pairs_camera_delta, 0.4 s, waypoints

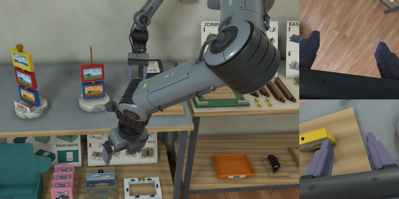R -58 -90 1588, -6 99 -10, -100 -6 -1, 56. L -79 157 1012, -22 60 77, 85 -27 45, 94. Base. Camera 953, 4 -82 -57

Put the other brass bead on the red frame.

R: position x=+65 y=+1 z=+16 rotation rx=+2.0 ry=-19.7 rz=-14.5 | L: position x=+0 y=+0 z=+0 | base forward=+0 left=+0 turn_left=+0.0
